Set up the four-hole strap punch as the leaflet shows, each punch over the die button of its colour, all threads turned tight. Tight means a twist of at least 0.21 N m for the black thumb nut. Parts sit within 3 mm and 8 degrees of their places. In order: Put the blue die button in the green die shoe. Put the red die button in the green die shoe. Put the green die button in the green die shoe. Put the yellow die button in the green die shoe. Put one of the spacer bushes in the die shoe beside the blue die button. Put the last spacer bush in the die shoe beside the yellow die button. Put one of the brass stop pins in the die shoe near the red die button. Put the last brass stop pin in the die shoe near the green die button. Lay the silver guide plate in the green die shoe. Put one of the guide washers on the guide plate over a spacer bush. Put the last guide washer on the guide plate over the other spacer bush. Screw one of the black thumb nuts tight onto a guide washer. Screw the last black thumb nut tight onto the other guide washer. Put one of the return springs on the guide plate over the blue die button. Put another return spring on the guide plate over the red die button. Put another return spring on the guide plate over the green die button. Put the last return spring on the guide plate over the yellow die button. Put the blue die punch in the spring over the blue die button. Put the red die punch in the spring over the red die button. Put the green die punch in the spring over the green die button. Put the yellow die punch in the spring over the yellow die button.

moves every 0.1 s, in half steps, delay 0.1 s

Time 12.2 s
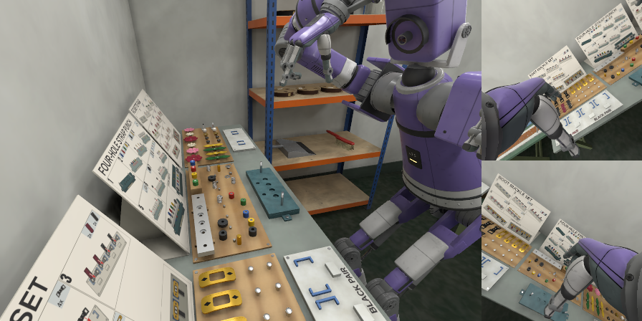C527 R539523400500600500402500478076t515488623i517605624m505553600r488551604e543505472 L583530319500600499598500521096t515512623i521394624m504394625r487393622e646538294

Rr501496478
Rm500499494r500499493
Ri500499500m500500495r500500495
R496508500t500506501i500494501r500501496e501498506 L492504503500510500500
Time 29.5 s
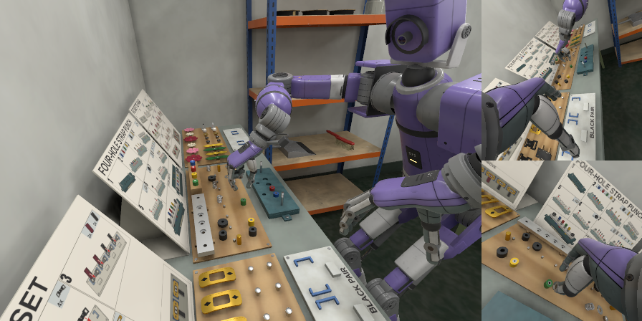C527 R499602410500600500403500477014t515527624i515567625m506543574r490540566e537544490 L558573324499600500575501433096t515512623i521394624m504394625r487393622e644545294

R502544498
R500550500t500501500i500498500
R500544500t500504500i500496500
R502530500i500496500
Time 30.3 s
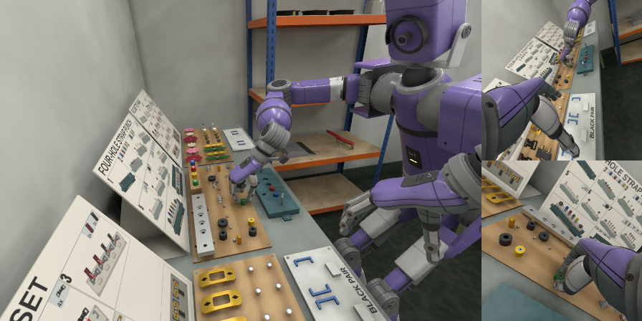C527 R500614410500600500403500477007t515531624i515563625m506543574r490540566e537550489 L558573324499600500575501433096t515512623i521394624m504394625r487393622e644545294

Rt501505498i501495498m500500499r500500499
Rt501509497i502491496m500500497r500500497
Rt501511497i502490496
R500498500m500500497r500500497
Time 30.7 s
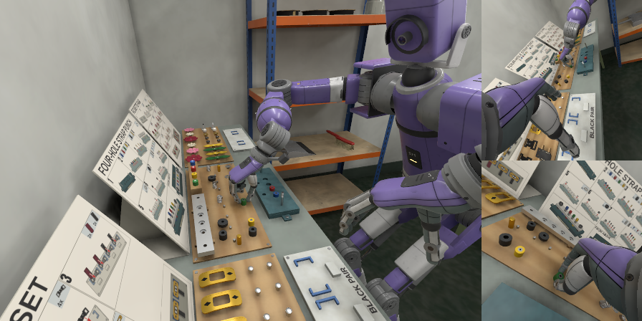C527 R500614410500600500403500477005t515532624i516560625m506543573r490540565e537550489 L558573324499600500575501433096t515512623i521394624m504394625r487393622e644545294

R500486502m500500497r500500497
R503472506m500500497
R522470524m500500497r500500497
R542478545
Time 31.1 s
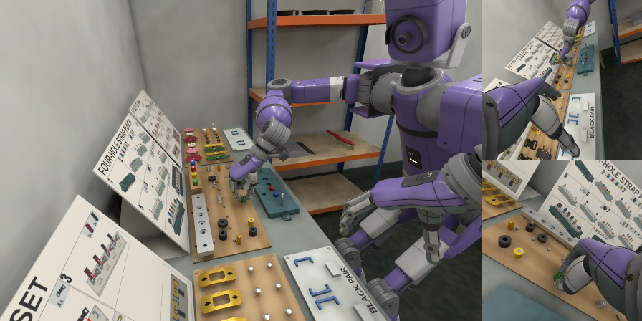C527 R500611410500600500403500477005t515532624i516560625m507544570r490540561e537549490 L558573324499600500575501433096t515512623i521394624m504394625r487393622e644545294

R558486562m500500497r500501497
R565496569
R563500567e535492566
R558502560m500500497r500501498
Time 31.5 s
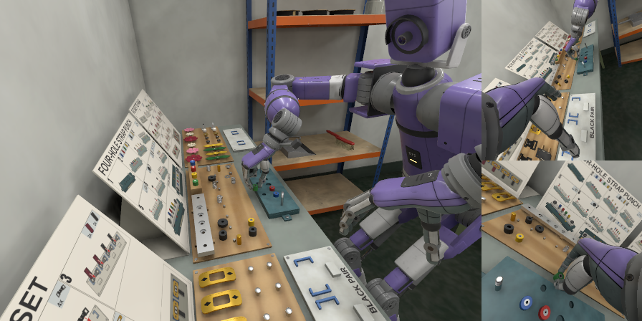C527 R511608422500600499403500477005t515532624i516560625m507544566r490541558e543547503 L558573324499600500575501433096t515512623i521394624m504394625r487393622e644545294

R543506547
R531512533
R514508516t502510497m500501499r500501499
hold
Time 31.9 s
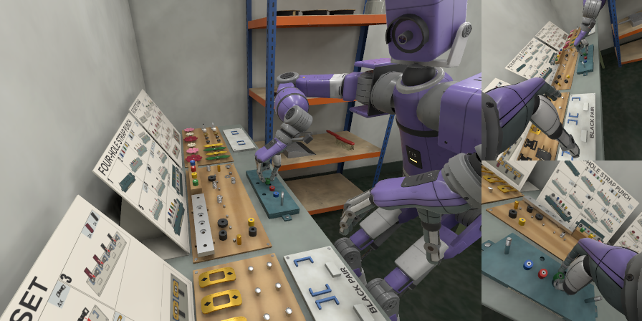C527 R521609432500600499403500477005t515532624i516560625m507544564r490542556e550547513 L558573324499600500575501433096t515512623i521394624m504394625r487393622e644545294

R500500500
hold
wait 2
R500502500
R500506500
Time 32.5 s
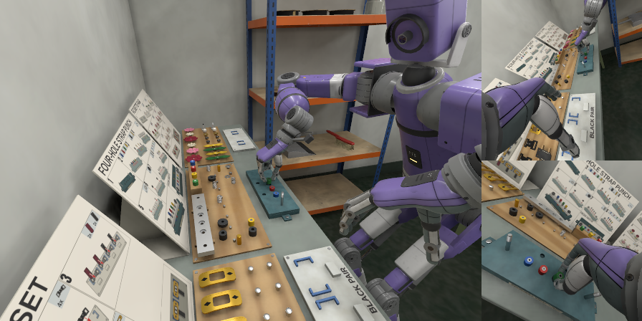C527 R522610433500600500403500477005t516532624i516560625m507545563r490543556e550547514 L558573324499600500575501433096t515512623i521394624m504394625r487393622e644545294

R500508502
R500506500
R500504500
R500502502
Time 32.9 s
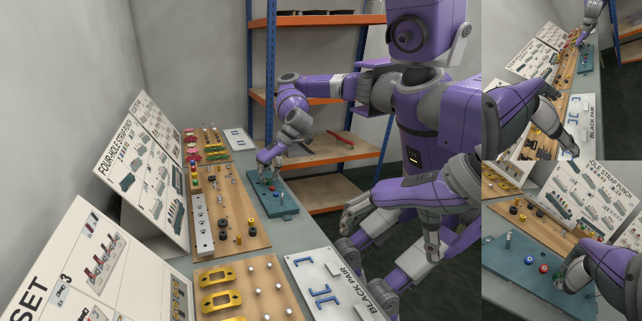C527 R522611433500600500403500477005t516532624i516560625m507545563r490543556e550548514 L558573324499600500575501433096t515512623i521394624m504394625r487393622e644545294

hold
R498500500
R498500498
R500500498
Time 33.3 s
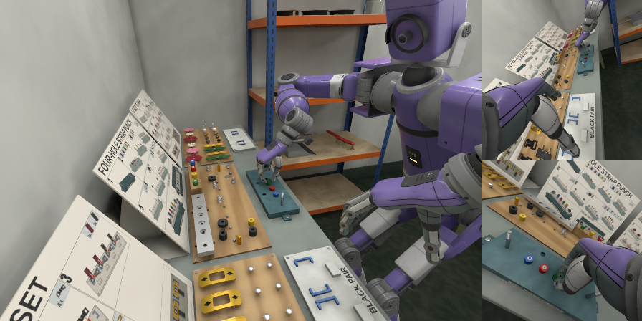C527 R522611433500600500403500477005t516532624i516560625m507545563r490543556e550548514 L558573324499600500575501433096t515512623i521394624m504394625r487393622e644545294

R502500498
R502500500
R502502502
R500506502
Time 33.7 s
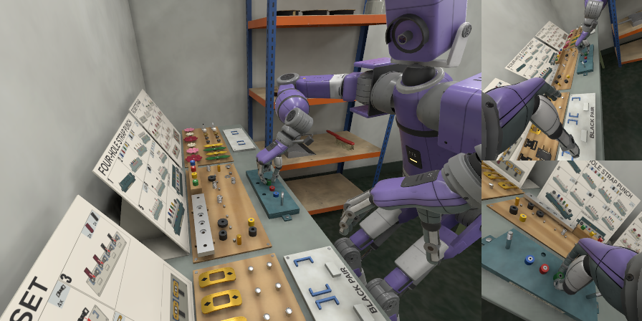C527 R522611433500600500403500477005t516532624i516560625m507545563r490543556e550548514 L558573324499600500575501433096t515512623i521394624m504394625r487393622e644545294

R498508500
hold
hold
Rt501508497i500493498
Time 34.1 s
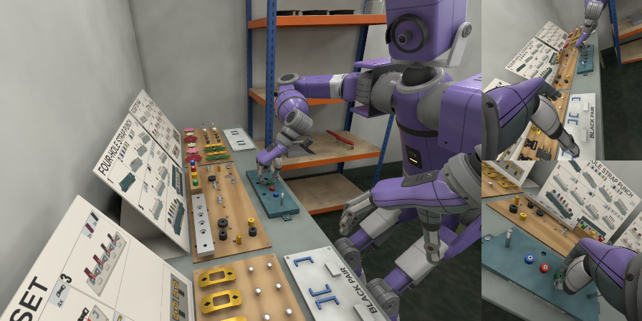C527 R522612433500600500403500477005t516532624i516560625m507545563r490543556e550549514 L558573324499600500575501433096t515512623i521394624m504394625r487393622e644545294

Rt500503499i500497499
Rt500499500i500501500
Rt500499500
Rt500498500i500502500
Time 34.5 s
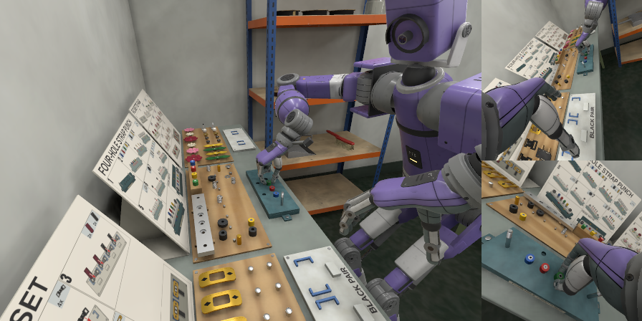C527 R522612433500600500403500477007t515531624i516561625m507545563r490543556e550549514 L558573324499600500575501433096t515512623i521394624m504394625r487393622e644545294

Ri500502500
R500500500
R500486500
R500470498t500498500i500502500
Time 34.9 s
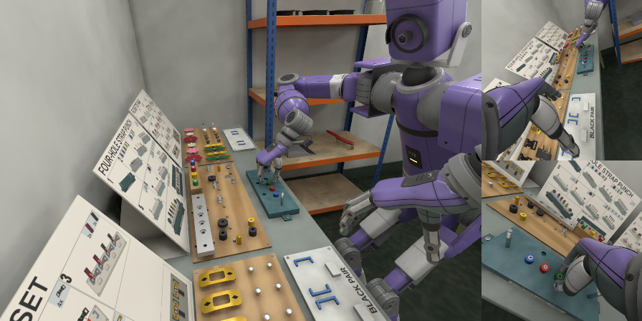C527 R522612433500600500403500477009t515530624i516562625m507545563r490543556e550549514 L558573324499600500575501433096t515512623i521394624m504394625r487393622e644545294

R494456481i500502500m500499504r500499504
R488450463i500503501m500499507r500499505
R476464437i499502501m500498507r500499506
R471486416t500499501m500500505r500499506e452490419
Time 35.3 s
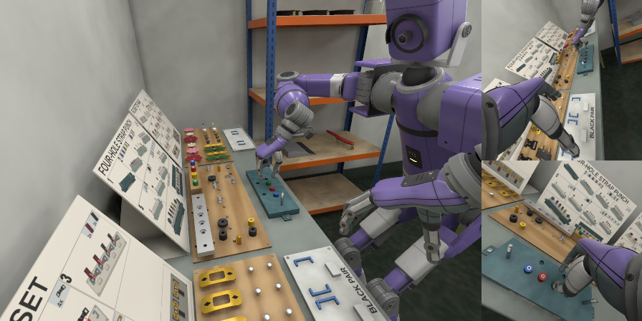C527 R520604429500600500403500477011t515528624i516565625m507544567r490542559e547545511 L558573324499600500575501433096t515512623i521394624m504394625r487393622e644545294

R468496406m499500505r500499505e454494407
R468500406m500500502r500499504e462498405
R467500408m500500502
R469500408m500501501
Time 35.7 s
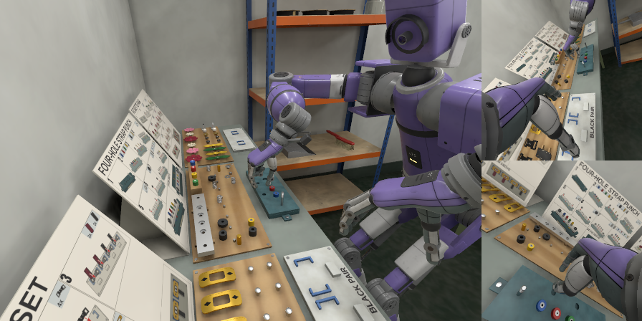C527 R513602410501600500403501477013t515527625i515566626m506543573r490541565e538544492 L558573324500600500575500433096t515512623i521394624m504394625r487393622e644545294

R471500410
R474500421500500502500
R478500439m500500501
R484500458
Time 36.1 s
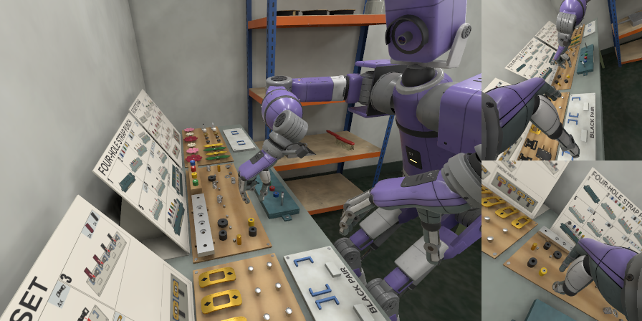C527 R507602392500600500403501477013t515527625i515566626m506544574r490540566e533544473 L558573324500600500575500433096t515512623i521394624m504394625r487393622e644545294

R492500479
hold
hold
hold
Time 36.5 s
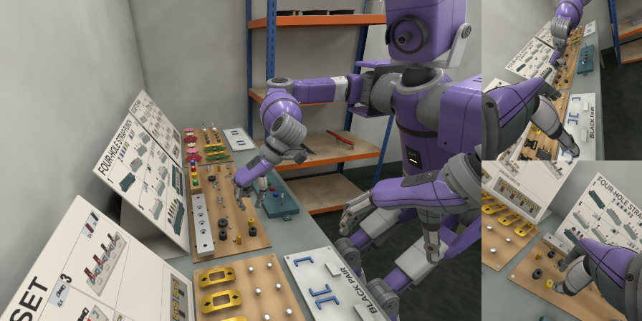C527 R504602386500600500403500477013t515527625i515566626m507543574r490540566e533545467 L558573324499600500575500433096t515512623i521394624m504394625r487393622e644545294

hold
R500516500
R500530500
R500544500
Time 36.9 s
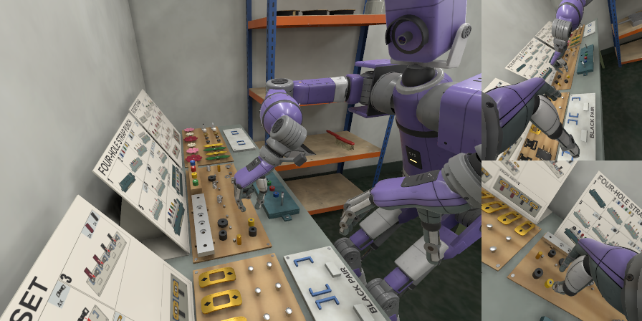C527 R505604386500600500403500477013t515527625i515566626m507543574r490540566e533545467 L558573324499600500575501433096t515512623i521394624m504394625r487393622e644545294

R500550500t500504500i500496500
R502544500t500506500i501494500
R502528498500498500500t500506500i501494500
R500514500t500506500i501494500
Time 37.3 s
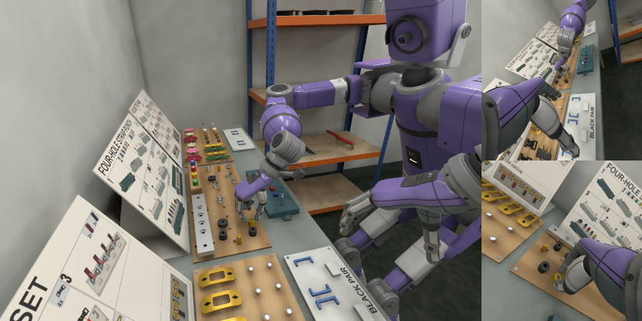C527 R505613386500600500403500477007t515531625i516562626m507543574r490540566e534551466 L558573324499600500575501433096t515512623i521394624m504394625r487393622e644545294

Rt500503499i500497499
Rt501507498i501493498m500500498r500500499
Rt501511496i501489496m500500497r500500497
Rt501512496i502488496
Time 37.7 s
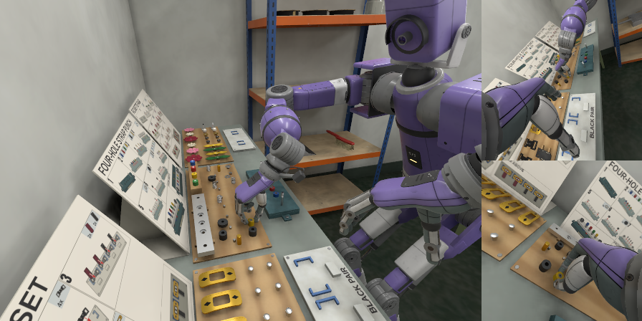C527 R505614386500600500403500476005t515532625i516561626m507544574r490540566e534551466 L558573324499600500575501433096t515512623i521394624m504394625r487393622e644545294

R500496500t501513496i502487496m500500497r500500497
R502482502m500500497r500500497
R503464508m500500497
R508456535m500500497r500500497
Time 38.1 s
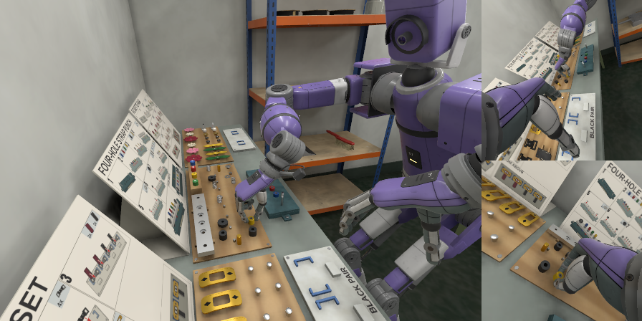C527 R505612386500600500403500476004t515533624i516560626m507544570r490540561e534551467 L558573324499600500575501433096t515512623i521394624m504394625r487393622e644545294

R515462564
R521476589m500500497r500501497
R523492603
R527500607m500500497r500501498
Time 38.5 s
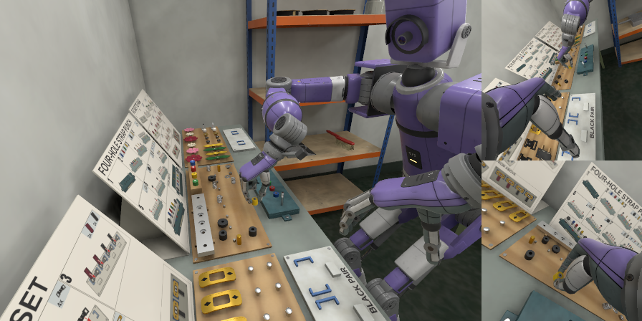C527 R509605401500600500403500476005t515533624i516560626m507544567r490541558e534546479 L558573324499600500575501433096t515512623i521394624m504394625r487393622e644545294

R527500605
R527500607m500501497r500501498
R525502607
R525504603e561492593
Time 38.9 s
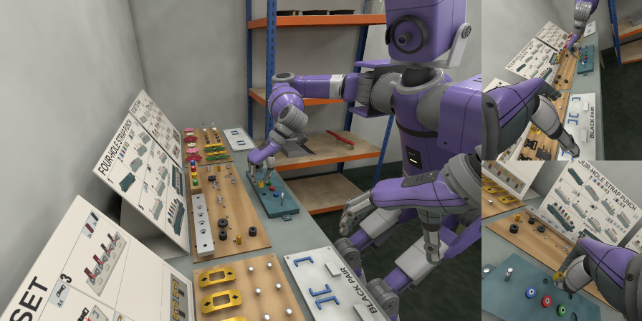C527 R515605424499600500403499476005t515533624i516560626m507544563r490542556e542546503 L558573324499600500575501433096t515512623i521394624m504394625r487393622e644545294

R523508591
R516518562
R508528535
R503520514
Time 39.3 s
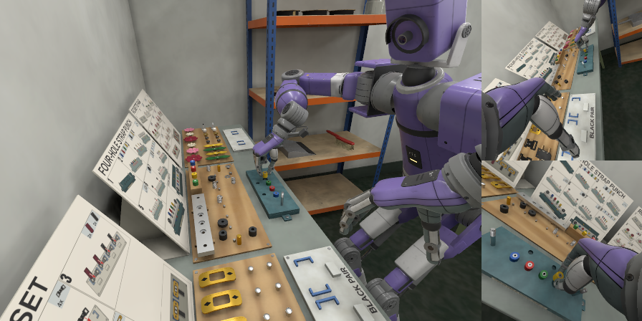C527 R519608441500600500403500476005t515533624i516560626m507545563r490542556e555545520 L558573324499600500575501433096t515512623i521394624m504394625r487393622e644545294

hold
R500500500
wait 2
R500502500
R500504500
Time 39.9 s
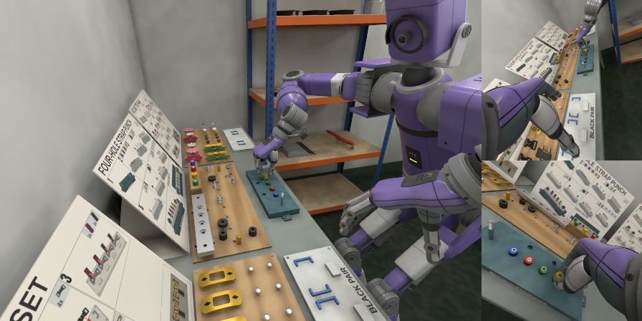C527 R519610442500600500403500476005t515533624i516560626m507545563r490542556e557546521 L558573324499600500575501433096t515512623i521394624m504394625r487393622e644545294

R500506502
R500506500
hold
R500500500
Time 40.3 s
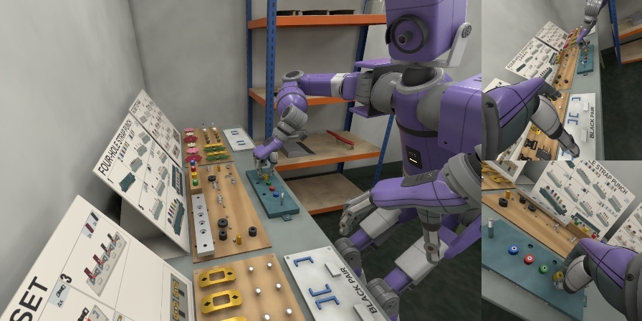C527 R519611442500600500403500476005t515533624i516560626m507545563r490542556e557547521 L558573324499600500575501433096t515512623i521394624m504394625r487393622e644545294

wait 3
R500500498
hold
R502502500
R500504502
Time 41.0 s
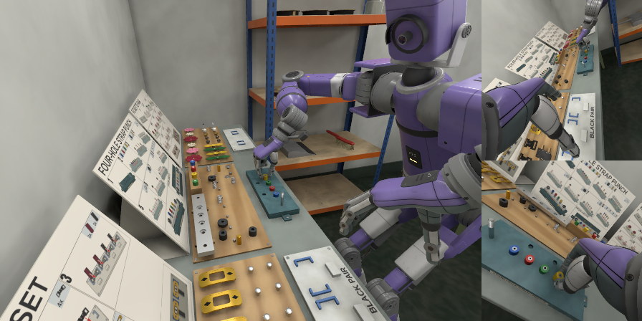C527 R519611442500600500403500476005t515533624i516560626m507545563r490542556e556547521 L558573324499600500575501433096t515512623i521394624m504394625r487393622e644545294

R500508502
hold
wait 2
Rt501506498i501494498
Rt500499500i500499500
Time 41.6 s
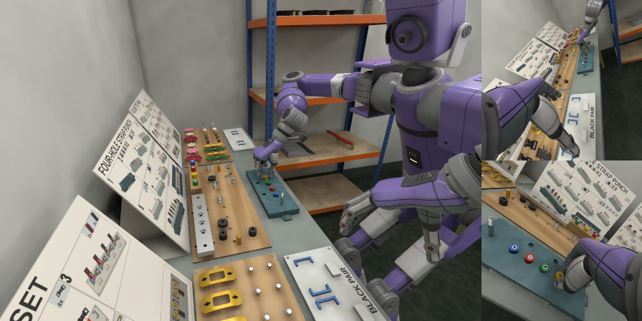C527 R519612442500600500403500476005t515533624i516560626m507545563r490542556e557547521 L558573324499600500575501433096t515512623i521394624m504394625r487393622e644545294

Ri500501500
Rt500499500i500502500
Rt500499500i500503500
Rt500498500i499503500
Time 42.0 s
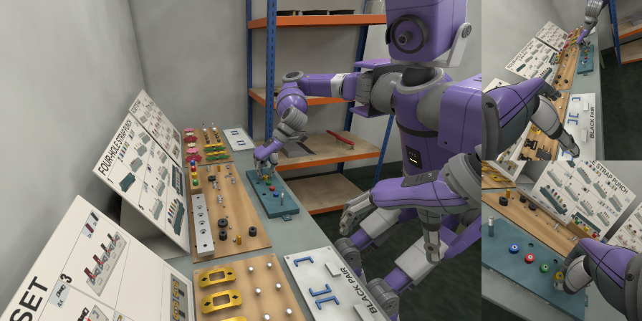C527 R520612442500600500403500476008t515530625i516562626m507545563r490542556e557547521 L558573324499600500575501433096t515512623i521394624m504394625r487393622e644545294

Rt500496500i499505500
Rt500498500
Ri500504500
hold
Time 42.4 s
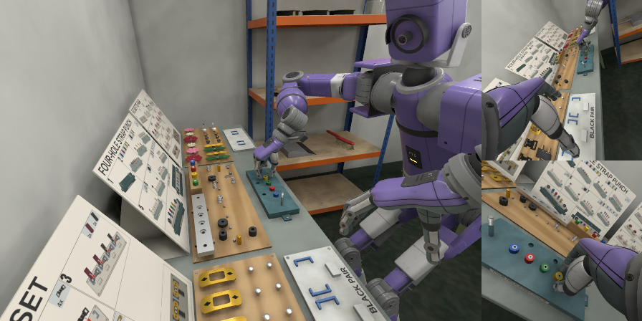C527 R520612442500600500403500476013t515527625i515565626m507545563r490542556e557547521 L558573324499600500575501433096t515512623i521394624m504394625r487393622e644545294

R500492498
R500474498
R496458485t500497500i500503500m500499505r500499505
R492450463i500502500m500499506
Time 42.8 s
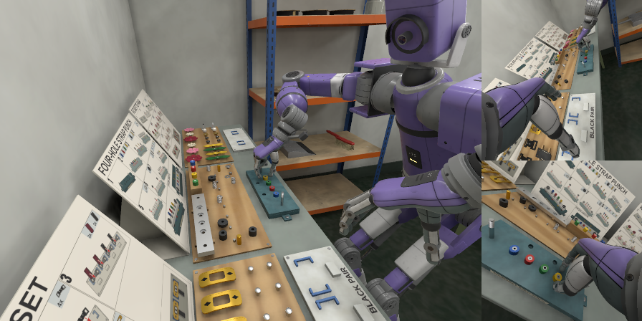C527 R520610442500600500403500476013t515528625i515567626m507545563r490542556e557546521 L558573324499600500575501433096t515512623i521394624m504394625r487393622e644545294

R487460434i500501500m500500506r500499505
R481480412m499500506r500499505e437484415
R478496399m500500502r500499505
R479500395m500500502r500499504
